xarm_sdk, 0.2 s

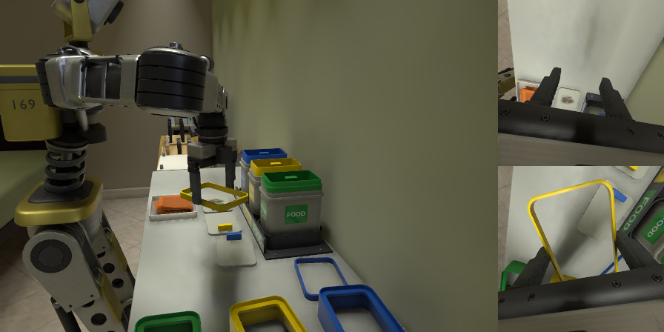R 320 -197 175, 0 0 -100, 82 57 0, 95. L 399 413 252, 0 0 -100, 100 -5 0, 58. Base. Camera 194 -959 457, 25 93 -27, 96 -26 0
right.set_servo_cartesian([320.0, -197.5, 175.4, -179.9, 0.1, 124.5])
right.set_gripper_position(733)
left.set_servo_cartesian([399.1, 412.5, 251.5, -180.0, 0.0, 87.2])
left.set_gripper_position(447)
base.move(0.0, 0.0, 0.0)

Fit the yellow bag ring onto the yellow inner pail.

right.set_servo_cartesian([352.9, -163.4, 197.4, -180.2, -0.2, 133.5])
right.set_gripper_position(672)
left.set_servo_cartesian([399.0, 412.5, 251.8, -180.0, 0.1, 87.2])
